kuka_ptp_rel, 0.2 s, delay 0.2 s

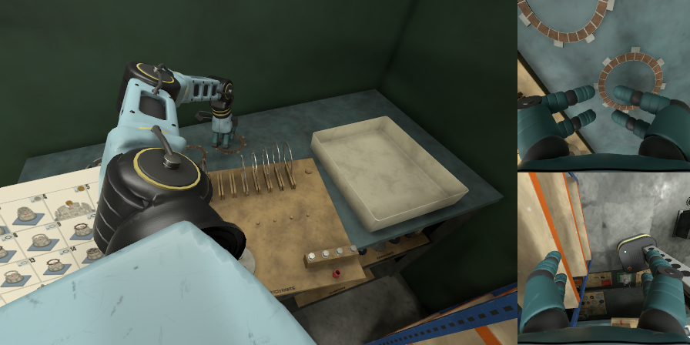R joints 84 117 -75 120 -83 97 23, 272 -500 271, -1 0 -100, -95 32 1, 112, tips 19 -66 131, 19 66 131, -19 66 131, -19 -66 131. L joints 57 83 -92 52 -71 61 13, 327 685 39, 0 1 -100, 66 75 0, 20, tips 19 18 109, 19 -18 109, -19 -18 109, -19 18 109. Torso joints 746. Base. Head 59 49. Camera 92 67 642, 34 56 -76, 86 -52 0

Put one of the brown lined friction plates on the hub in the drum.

L: PTP_REL {A1 -0.75, A2 -0.62, A3 -0.19, A4 -0.77, A5 0.76, A6 -0.68, A7 -0.47}
L: GRIP(19.7)
